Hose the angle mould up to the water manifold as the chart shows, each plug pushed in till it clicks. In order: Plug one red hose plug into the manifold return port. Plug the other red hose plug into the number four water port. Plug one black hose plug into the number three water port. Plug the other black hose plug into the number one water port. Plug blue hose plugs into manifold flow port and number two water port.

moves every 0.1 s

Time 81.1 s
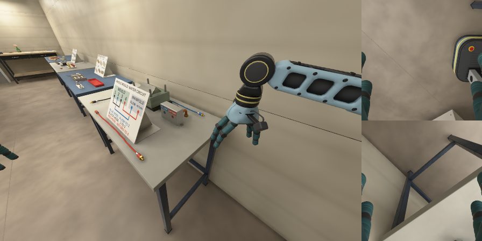C535 R546571324500600500400500491112t519434631i519566631m481566631r481434631e606530279 L357575303500600500600500509112t519566631i519434631m481434631r481566631e384522231 E495535

R501500499 L501499499
R501498499 L501498499
R501494499e499494501 L501494499e500494501
R501488499e500488501 L501487499e500488501
R501481499e500481501 L501480498e500480501
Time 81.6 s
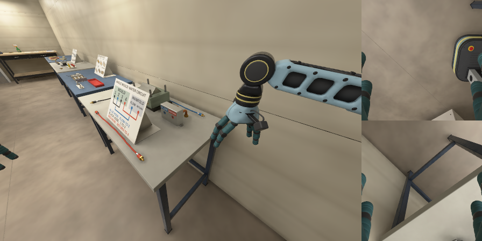C535 R546571324500600500400500491112t519434631i519566631m481566631r481434631e606529279 L357575303500600500600500509112t519566631i519434631m481434631r481566631e384521231 E495535

R501475498e500476500 L501474498e500475501
R501469499e499472500 L501468498e501472501
R501466499e498470500 L501466499e501471502
R501468499e498471501 L501468499e501471502
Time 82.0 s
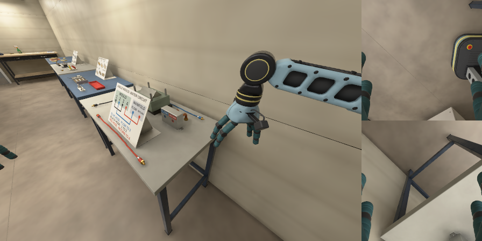C535 R546570324500600500400500491112t519434631i519566631m481566631r481434631e606529279 L357574303500600500600500509112t519566631i519434631m481434631r481566631e384522231 E495535

R501471499e499472501 L501470499e501472502
R501472499e499473501 L501471499e500472501
R501472499e500472501 L501471499e500472501
R501471499e500471501 L501471499e500471501
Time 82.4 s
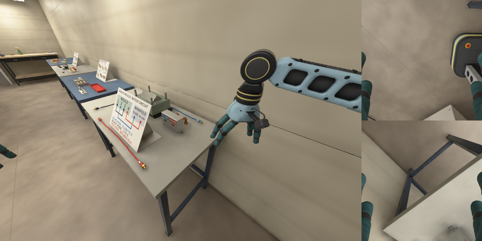C535 R545570324500600500400500491112t519434631i519566631m481566631r481434631e606528279 L357574303500600500600500509112t519566631i519434631m481434631r481566631e384520231 E495535

R501470499e499470500 L501469499e500470501
R501470499e499470500 L501469499e501470501
R501472499e500472500 L501471499e500472501
R501471498e500472501 L501471499e500472501
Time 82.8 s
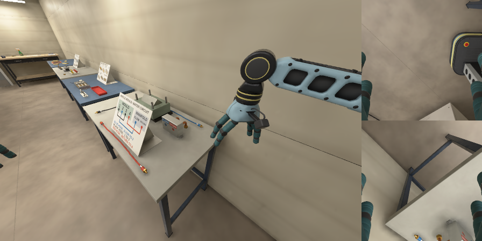C535 R545570324500600500400500491112t519434631i519566631m481566631r481434631e605528279 L357574303500600500600500509112t519566631i519434631m481434631r481566631e384520231 E495535

R501471498e500472501 L501471499e500471501
R501470499e499471501 L501470499e500470501
R501470499e499470500 L502470498e501470501
R501472499e499472500 L502472498e500472501
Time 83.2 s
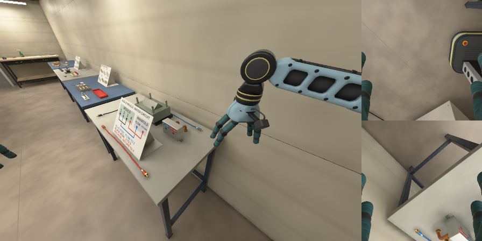C535 R546570324500600500400500491112t519434631i519566631m481566631r481434631e606528279 L357574303500600500600500509112t519566631i519434631m481434631r481566631e384520231 E495535

R501473499e499473500 L501472498e500473501
R501475499e500474501 L501474499e500474501
R501479499e501475501 L501478499e499475501
R501485499e501481501 L501484499e499480501
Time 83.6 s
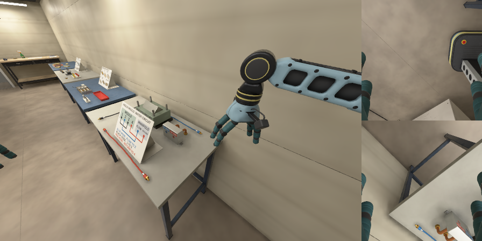C535 R545570324500600500400500491112t519434631i519566631m481566631r481434631e606528279 L357574303500600500600500509112t519566631i519434631m481434631r481566631e384520231 E495535

hold
hold
hold
hold
B501501499
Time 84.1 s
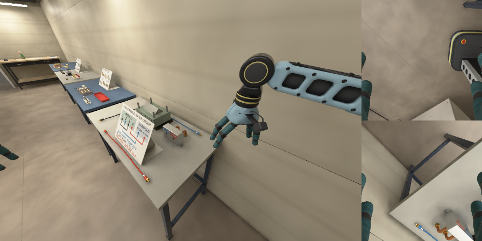C535 R545572324500600500400500491112t519434631i519566631m481566631r481434631e606530279 L357576303500600500600500509112t519566631i519434631m481434631r481566631e384522231 E495535

B502505497
B504510494
R499499499 B506515490
B509520487
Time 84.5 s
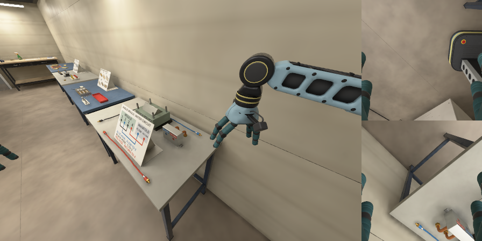C535 R545572324500600500400500491112t519434631i519566631m481566631r481434631e605530279 L357575303500600500600500509112t519566631i519434631m481434631r481566631e383522231 E495535

B511525484
B514530481
B516534478
B518538475
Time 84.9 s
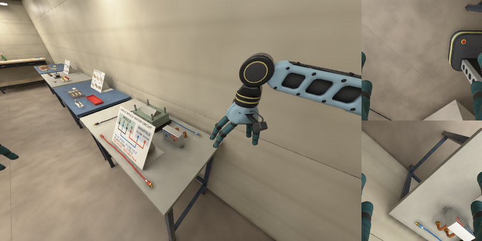C535 R545572324500600500400500491112t519434631i519566631m481566631r481434631e605530279 L357575303500600500600500509112t519566631i519434631m481434631r481566631e384522231 E495535

R500499499 B519542472
B521547470
B523550468
B525553466
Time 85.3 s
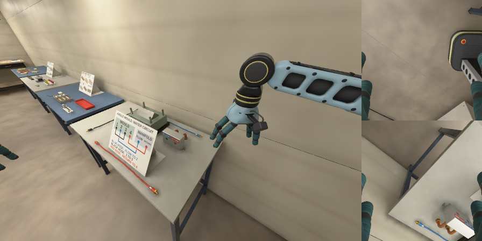C535 R545572324500600500400500491112t519434631i519566631m481566631r481434631e605530279 L357575303500600500600500509112t519566631i519434631m481434631r481566631e384522231 E495535

B526556463
B528560461
B529562460
B530563459
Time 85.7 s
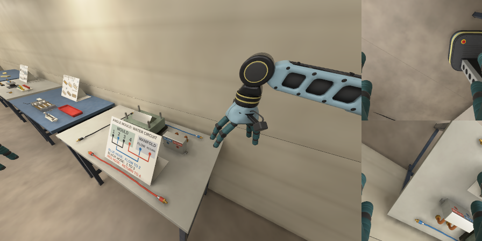C535 R545572324500600500400500491112t519434631i519566631m481566631r481434631e605530279 L357575303500600500600500509112t519566631i519434631m481434631r481566631e384522231 E495535

B530565458
B531566456
B532567456
B533568456
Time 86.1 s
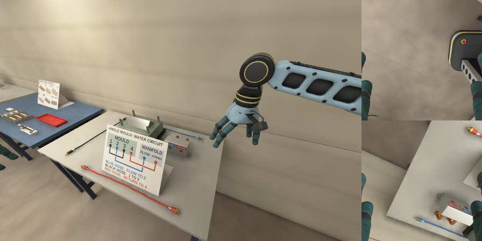C535 R545571324500600500400500491112t519434631i519566631m481566631r481434631e606530279 L357576303500600500600500509112t519566631i519434631m481434631r481566631e384522231 E495535

B533568456
B532568455
B532567456
B532567456
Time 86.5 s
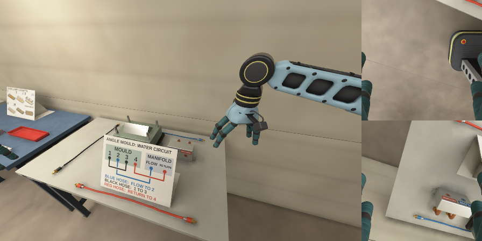C535 R546572324500600500400500491112t519434631i519566631m481566631r481434631e606530279 L357576303500600500600500509112t519566631i519434631m481434631r481566631e384522231 E495535

B531565457
B530563459
B529561460
B528559462
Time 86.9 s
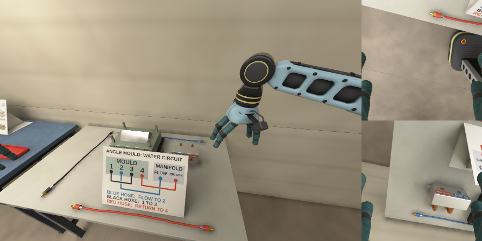C535 R546571324500600500400500491112t519434631i519566631m481566631r481434631e606530279 L357576303500600500600500509112t519566631i519434631m481434631r481566631e385522231 E495535

B526557463
B525554465
B523550467
B521546470
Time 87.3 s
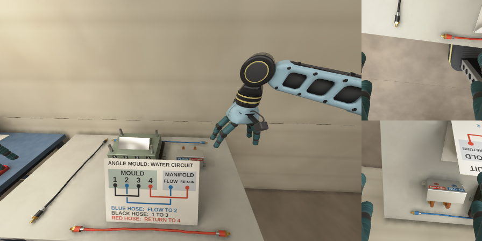C535 R546571324500600500400500491112t519434631i519566631m481566631r481434631e607530279 L357576303500600500600500509112t519566631i519434631m481434631r481566631e385522231 E495535

B519542473
B518539475
B516535478
B513530481
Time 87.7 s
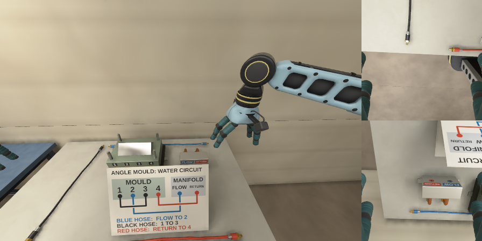C535 R546572324500600500400500491112t519434631i519566631m481566631r481434631e606530278 L357576303500600500600500509112t519566631i519434631m481434631r481566631e385522231 E495535

B511525484
B509520487
B507515490
B504510493
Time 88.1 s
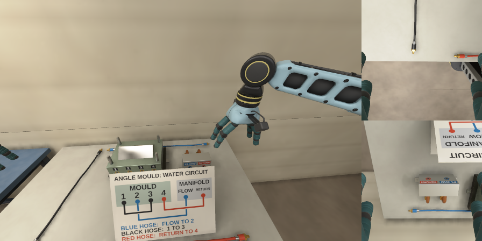C535 R546571324500600500400500491112t519434631i519566631m481566631r481434631e607530278 L357576302500600500600500509112t519566631i519434631m481434631r481566631e385522230 E495535

hold
hold
hold
hold
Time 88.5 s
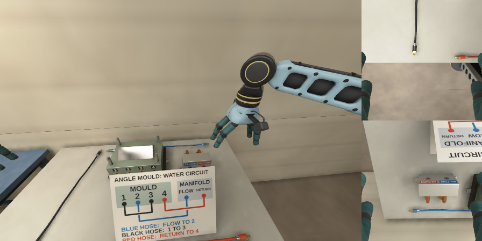C535 R546571324500600500400500491112t519434631i519566631m481566631r481434631e606530278 L357575303500600500600500509112t519566631i519434631m481434631r481566631e384522231 E495535

hold
hold
E501504
E505523
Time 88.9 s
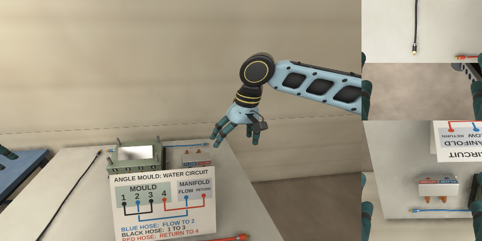C535 R546572324500600500400500491112t519434631i519566631m481566631r481434631e606530278 L357576303500600500600500509112t519566631i519434631m481434631r481566631e384522231 E495535

E512551
E517575
E518581
E514562
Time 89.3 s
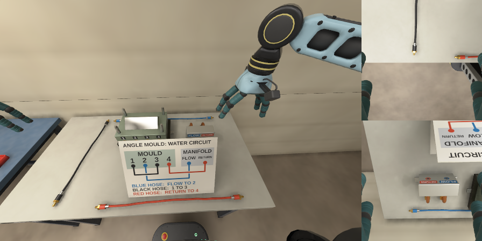C549 R551566324500600500400500497112t519434631i519566631m481566631r481434631e609524275 L361570313500600500600500503112t519566631i519434631m481434631r481566631e384516240 E498549

hold
hold
hold
hold
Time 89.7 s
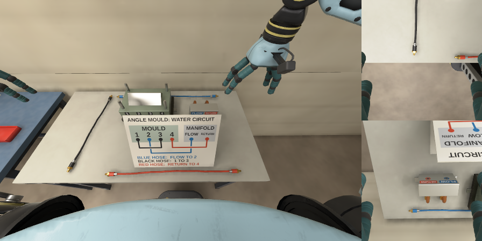C556 R554564324500600500400500500112t519434631i519566631m481566631r481434631e610522273 L364568319500600500600500500112t519566631i519434631m481434631r481566631e385514245 E500556

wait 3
L502500499501499499500
L505502501503496497500
L510506504507491492500e498501495
L516510508511483486500e498502490
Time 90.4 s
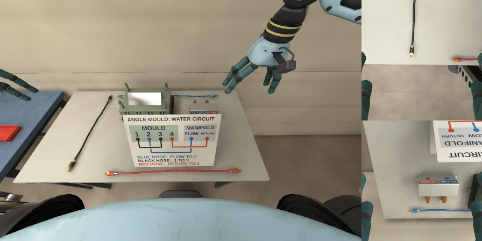C556 R554564324500600500400500500112t519434631i519566631m481566631r481434631e610522273 L365568320503600503600497504112t519566631i519434631m481434631r481566631e384514244 E500556

L523513513516474479500e496503485
L529513519519464471500e494507480
L532511524521454461500e493509476
L531507528520443451500e491514473
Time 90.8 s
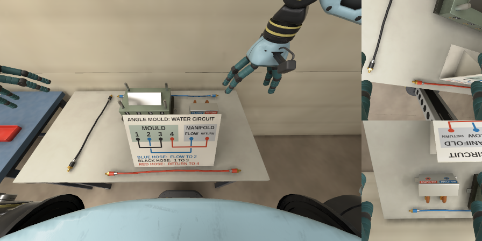C556 R554564324500600500400500500112t519434631i519566631m481566631r481434631e610522273 L374573327526593527587466534112t519566631i519434631m481434631r481566631e383516239 E500556

L524502531517433440500e491518470
L512499532512424430500
L495502529506417419500
L475512522500412412500
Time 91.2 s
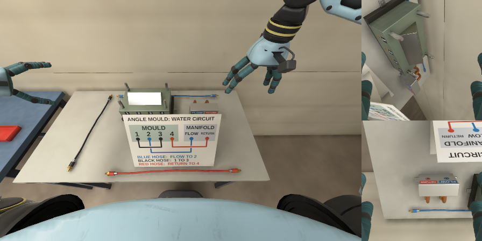C556 R554563324500600500400500500112t519434631i519566631m481566631r481434631e610522273 L380572338542557570498423564112t519566631i519434631m481434631r481566631e380522229 E500556

L460529510495410409500e491534472
L453549494490412412500
L458568477485415418500
L472583461480421426500
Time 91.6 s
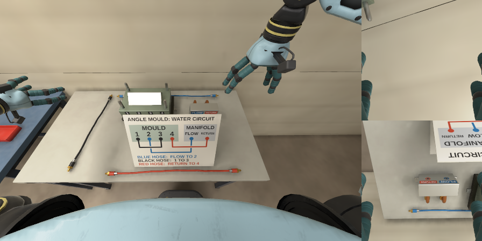C556 R554564324500600500400500500112t519434631i519566631m481566631r481434631e610522273 L365584340502539592401487507112t519566631i519434631m481434631r481566631e378532220 E500556

L493591448475427434500e496532488
L516592437470433442500e497530492
L537585429467441449500e498529495
L553574425464449456500e498527499
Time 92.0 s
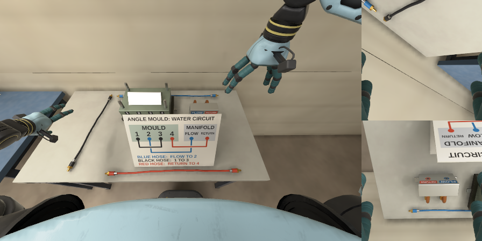C556 R554563324500600500400500500112t519434631i519566631m481566631r481434631e610522273 L365614322476573564438540432112t519566631i519434631m481434631r481566631e377542217 E500556

L562558426463458463500e497524500
L564543430464466470500e497521504
L559529437467474476500e497516505
L550518447471481482500e499513505
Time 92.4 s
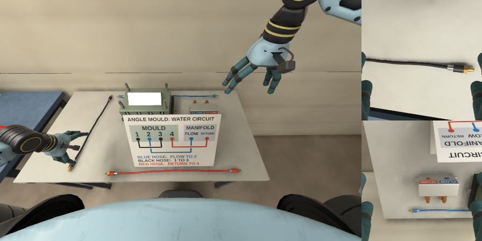C556 R554564324500600500400500500112t519434631i519566631m481566631r481434631e610522274 L384632298490597523487521403112t519566631i519434631m481434631r481566631e376549216 E500556

L539509459477487487500e499511505
L526504472484492492500e499508505
L514501484
L506500493496498498500
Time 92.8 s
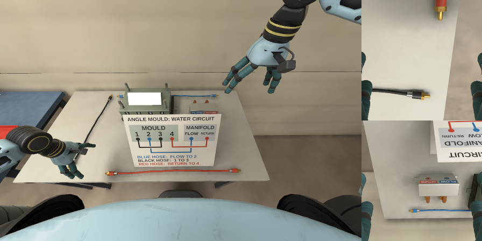C556 R554564324500600500400500500112t519434631i519566631m481566631r481434631e610522273 L395634287499600502501502400112t519566631i519434631m481434631r481566631e376552217 E500556

hold
hold
L501499499
hold
R502501498500501500500t500509500i500491500m500491500r500509500 Lt500490500i500510500m500510500r500491500
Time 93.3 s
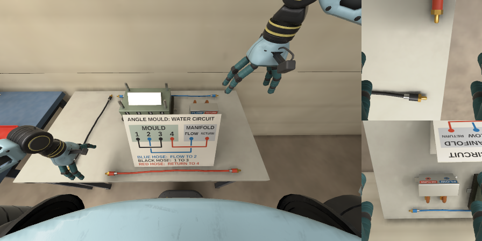C556 R554564324500600500400500500112t519434631i519566631m481566631r481434631e610522273 L395635286500600500501500400112t519566631i519434631m481434631r481566631e376552217 E500556

R504503495500504500500t500512500i500488500m500488500r500512500 L503500498t500488500i500512500m500512500r500488500
R507507490500508500500t500511500i500489500m500489500r500511500 L505501497t500489500i500512500m500512500r500488500
R510513485500513500500t500511499i500490499m500490499r500510499 L509502496t500489500i500511500m500511500r500489500
R514517480500518500500t500511500i500489500m500489500r500511500 L512503496t500489500i500511500m500511500r500489500
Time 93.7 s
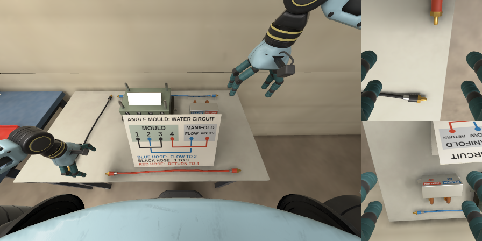C556 R556566322500600500400500507090t519447631i519554631m481554631r481446631e612523271 L397635286500600500501500400090t519553631i519447631m481447631r481553631e376552217 E500556

R517521477500522500500t500511500i500489500m500489500r500511500 L514504495500499500500t500489500i500511500m500511500r500489500
R518523475500524500500t500512500i500488500m500488500r500512500 L517505495t500489500i500511500m500511500r500489500
R518525474500524500500t500512500i500489500m500489500r500511500 L519506494500499500500t500489500i500511500m500511500r500489500
R517527474500524500500t500512500i500489500m500489500r500511500 L522508493500499500500t500489500i500511500m500511500r500489500
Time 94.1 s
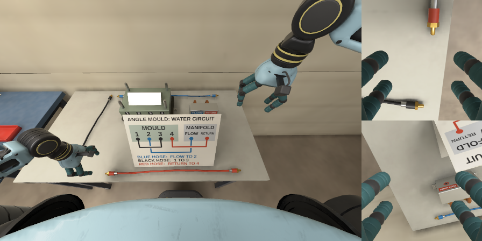C556 R561573315500600500405500533063t519462631i519541631m481541631r481459631e618529265 L401637284500600500502500400064t519539631i519459632m481459631r481541632e375552219 E500556

R516528474500524500500t500512500i500488500m500488500r500512500 L524510493500498500500t500488500i500511500m500511500r500489500
R515530475499525500500t500505500i500488500m500488500r500512500 L524512492t500490500i500512500m500512500r500489500
R514532475499525500500t500505500i500495500m500495500r500505500 L524514493t500494500i500505500m500505500r500495500
R513535475499525500500t500503500i500494500m500494500r500506500 L523515493500499500500t500496500i500506500m500506500r500494500
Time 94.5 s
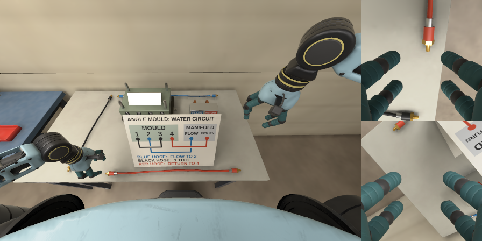C556 R566583307500600500418500558042t519471631i519529631m481529631r481471632e624536257 L409641282500600500504500400040t519527632i519471632m481471632r481530632e375552223 E500556

R512538475500524500500t500506499i500493499m500493499r500507499 L521516494500499500500t500497499i500504499m500504499r500496499
R510542476500524500500t500502500i500497500m500497500r500503500 L518515494500499500500t500494498i500509498m500509498r500491498
R509546481500524500500 L515515495t500500499i500502500m500502500r500497500
R507551486500524500500 L511514495500499500500t500501500r500499500
